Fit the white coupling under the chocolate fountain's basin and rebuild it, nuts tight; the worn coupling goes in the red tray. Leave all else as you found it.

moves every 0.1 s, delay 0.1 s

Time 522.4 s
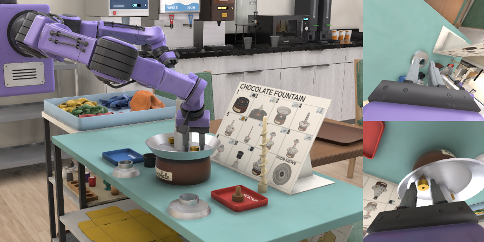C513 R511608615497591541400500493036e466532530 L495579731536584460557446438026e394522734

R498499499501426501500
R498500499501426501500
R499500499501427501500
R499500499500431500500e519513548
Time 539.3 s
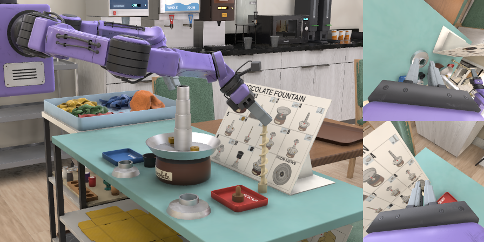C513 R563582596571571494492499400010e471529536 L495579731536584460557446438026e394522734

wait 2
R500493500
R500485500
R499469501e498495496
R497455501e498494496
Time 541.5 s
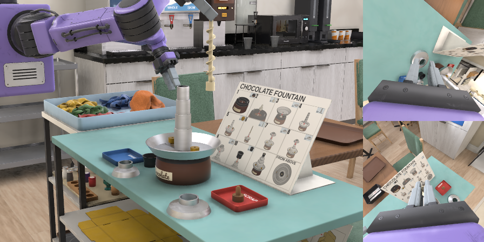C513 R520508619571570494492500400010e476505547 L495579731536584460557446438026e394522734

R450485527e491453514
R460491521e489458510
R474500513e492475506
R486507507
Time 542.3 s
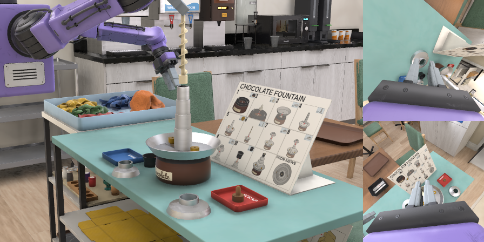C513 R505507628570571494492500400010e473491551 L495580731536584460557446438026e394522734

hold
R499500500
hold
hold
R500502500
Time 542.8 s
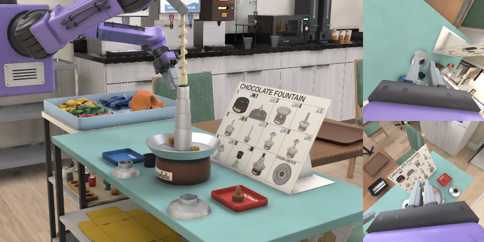C513 R505507628571571494492499400010e473491551 L495579731536584460557446438026e394522734

R500504501
R500507501
R500508500
R500508500
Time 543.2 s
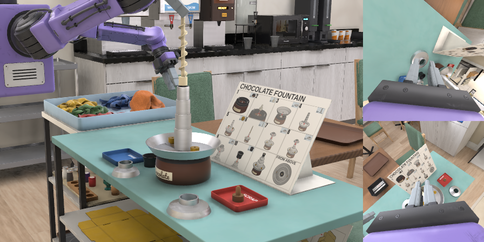C513 R505509628571571494492500400010e474492551 L495579731536584460557446438026e394522734

R500506500
hold
hold
R499500500
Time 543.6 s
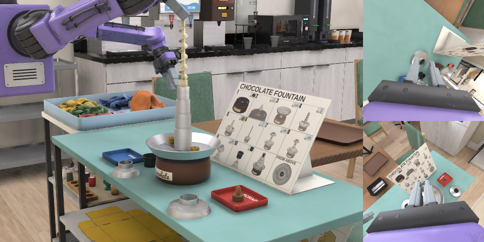C513 R505510628571571494492499400010e474493551 L495579731536584460557446438026e394522734

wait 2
R500506500
R500513500
R500528500
R500541500
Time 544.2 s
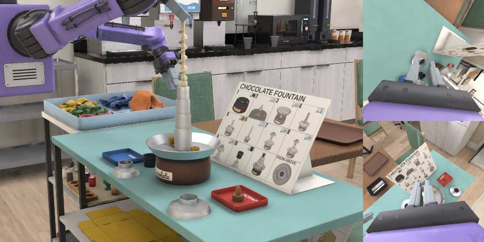C513 R505513628571571494492500400010e474494550 L495579731536584460557446438026e394522734

R500555499e507526495
R500563499e508531495
R499568500e508534496
R499568500
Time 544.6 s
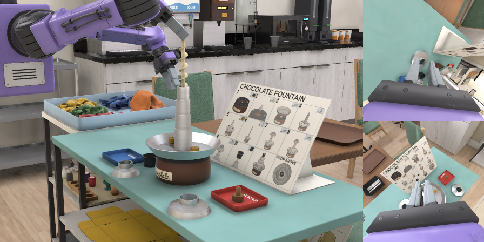C513 R505530628571570494492500400010e477503549 L495579731536584460557446438026e394522734

R499562500
R499553500
R499542500
R499532500
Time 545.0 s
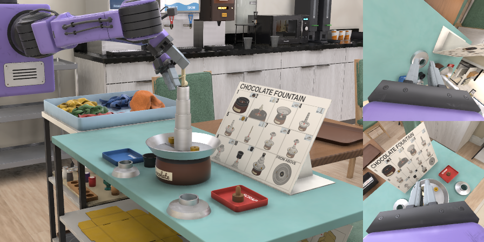C513 R505550628571570494492499400011e478511548 L495579731536584460557446438026e394522734

R499524500
R499518500
hold
hold
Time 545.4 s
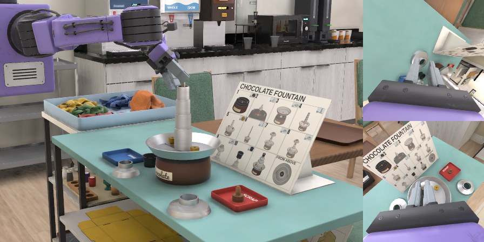C513 R505558628571571494492499400010e478513549 L495579731536584460557446438026e394522734

R500501500
hold
hold
R500501500500500500526
hold
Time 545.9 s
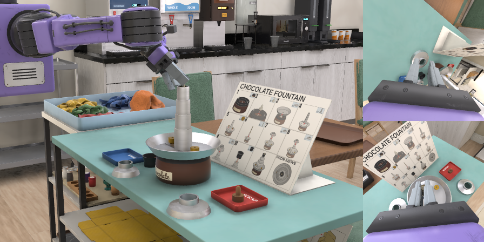C513 R505558628571570494492499400010e478513549 L495579731536584460557446438026e394522734

hold
hold
hold
R496496500
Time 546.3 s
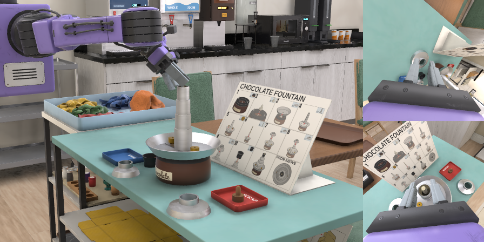C513 R505559628571570494492499400036e478513549 L495579731536584460557446438026e394522734

R491491500
R482482501e501493503
R475476503500500500503
R474480508
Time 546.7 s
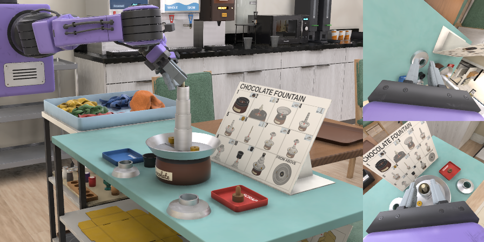C513 R502555628571570494492500400037e478511550 L495579731536584460557446438026e394521733

R478491515500500500505
R487510524
R495526533500500499506
R500540540e511515546
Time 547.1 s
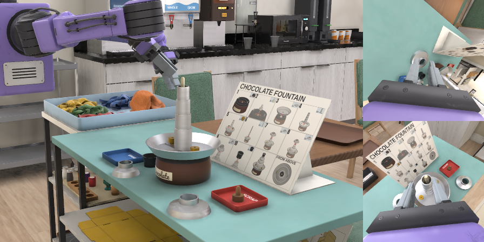C513 R495553633571570494492500400050e481508558 L495579731536584460557446438026e394521733

R502546544500500498506e509521552
R502550546500500498500e506527554
R502550547500499497506e503529553
R502551548e499530552 Le499498500
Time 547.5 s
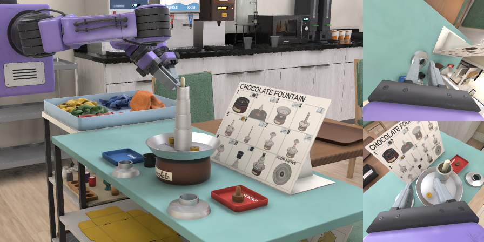C513 R496568647572569493491499400062e483516576 L495580731536584460557446438026e394522734

R502551548501499498506e495532550
R502552548501499498500e491531550
R503551548501499498507e487532549
R503551548500499498500e483532548
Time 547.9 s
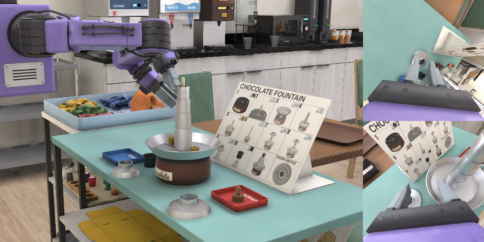C513 R497585663574567493491499400075e481525592 L495579731536584460557446438026e394521733

R502551547500499498505e479533547
R502553545501499498500e475533545
R502554542501499498500e471534543
R502554533e471532536
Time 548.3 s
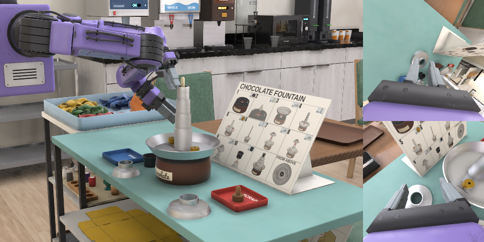C513 R498601678575565492491499400080e473536608 L495579731536584460557446438026e394521733

R501552523e474529526
R500542513
R500530506
R500517502
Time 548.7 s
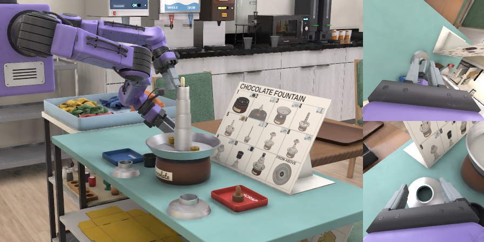C513 R498617686576565493491499400080e466544616 L495580731536584460557446438026e394521733

R500508500
hold
hold
hold
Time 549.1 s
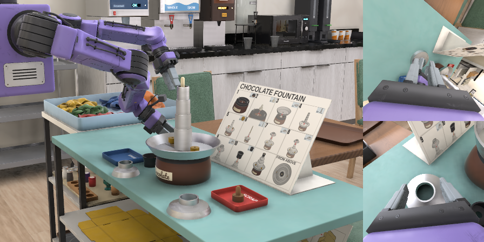C513 R498620686576565494492499400080e465545616 L495579731536584460557446438026e394521733

R500501500
R501503500
R501505500500500499500
R501506500
R500507500
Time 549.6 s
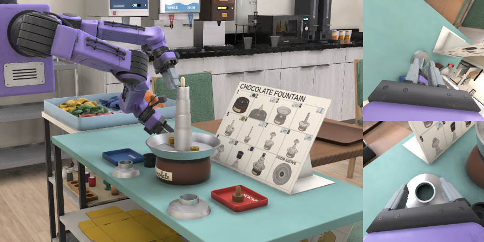C513 R499621686576564494492499400080e465546616 L495579731536584460557446438026e394521733

R500507500
R500508500
R500508500
R500508500
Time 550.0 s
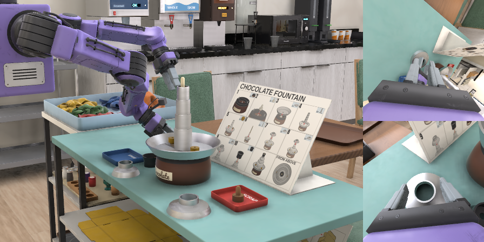C513 R499624686577564494492500400080e463547617 L495579731536584460557446438026e394521733

hold
R500503500
hold
R499500500500500500467
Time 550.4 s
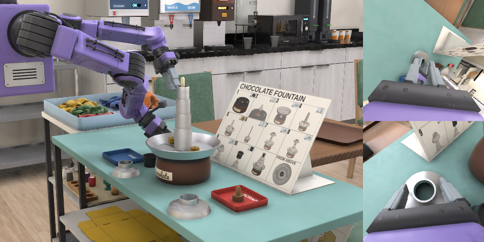C513 R499625686576564494492500400080e463547617 L495579731536584460557446438026e394521733

hold
hold
hold
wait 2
R500493500
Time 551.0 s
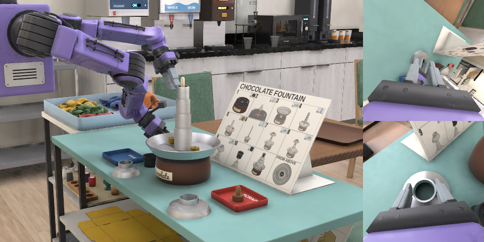C513 R498626686576564494492500400058e463547617 L495579731536584460557446438026e394521733

R500484499e507494495
R501467498e515486489
R501453495e521477483
R501439490e525470481
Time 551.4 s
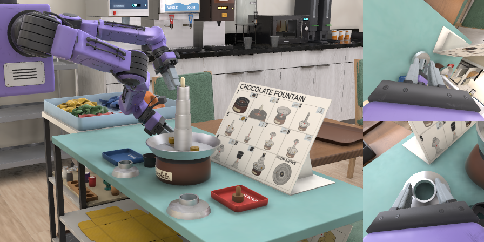C513 R499617685576564494492500400058e467544615 L495580731536584460557446438026e394521733

R502432485e526466477
R503429480e526464471
R503428476e524465468
R504429473e521463468
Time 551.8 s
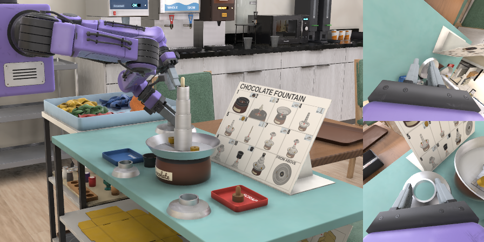C513 R499596680576564494493500400058e475532606 L495580731536584460557446438026e394521733

R504429472e518462467
R504429472e515461469
R503429472e511463468
R503429472e508461468
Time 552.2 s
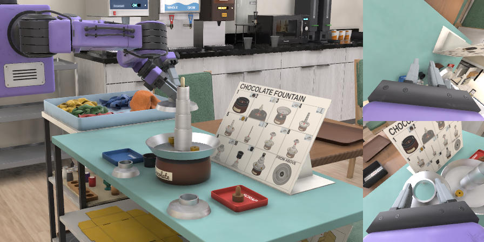C513 R500573671576564494493500400058e481520595 L495579731536584460557446438026e394521733

R503429471e505462469
R504431469e503463466
R504433466e501465462
R505443456e500473454
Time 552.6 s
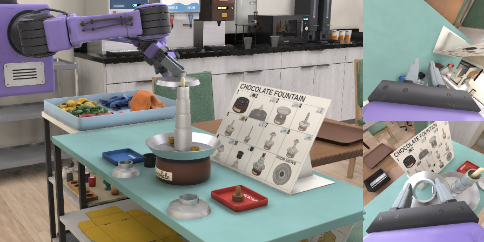C513 R502550661576564494493500400058e482509584 L495579731536584460557446438026e394521733

R506455445
R508473435
R509488431
R508500436e490512434
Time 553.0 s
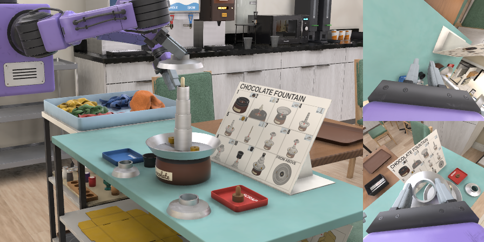C513 R504539643577564494493500400058e481504564 L495579731536584460557446438026e394521733

R506505447e489516445
R504510465
R502512481
R501511492
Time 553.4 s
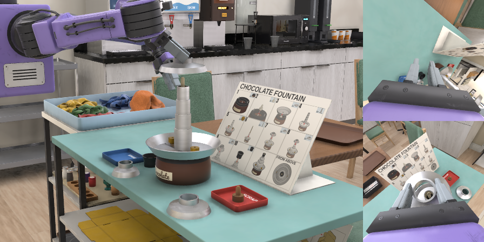C513 R505542629576564494492500400058e478509550 L495579731536584460557446438026e394521733

R500507497
R500503499
hold
hold
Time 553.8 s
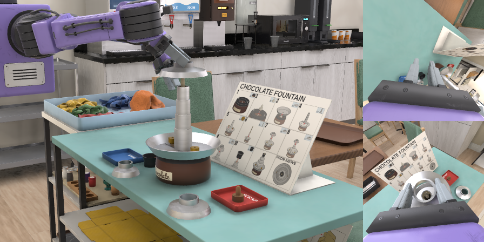C513 R506544628576564494492500400058e478510549 L495579731536584460557446438026e394521733

hold
R499505500
R499511500
R499524500
R499535500
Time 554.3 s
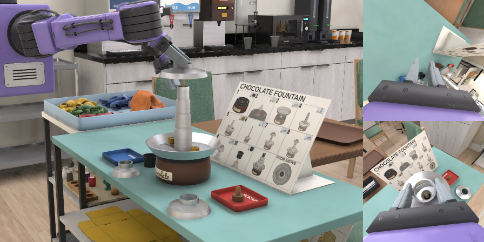C513 R505546628576564494492500400058e478511549 L495579731536584460557446438026e394521733

R499547500e503520500
R499553500e503523501 Le500502500
R499556500e503523503
R499554500e502523504 Le499504500
